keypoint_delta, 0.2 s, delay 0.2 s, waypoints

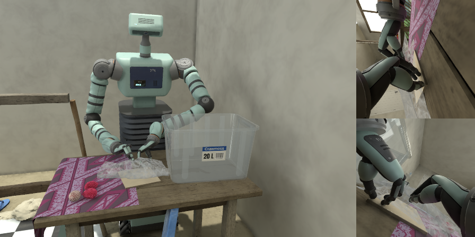R -199 453 1008, 59 57 -57, 21 -80 -56, 0, tips 11 36 105, 14 45 106, 5 38 53. L -141 489 1040, 24 76 -60, 83 17 53, 13, tips 12 -27 104, 18 -53 106, 4 -52 105. Camera 1109, 0 24 97, 100 -2 0

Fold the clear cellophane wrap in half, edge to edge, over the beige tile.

R500499500498503503500496498t503515494i503484494m500500500 L498479519505502504498501498t504502500i500500500m500500500
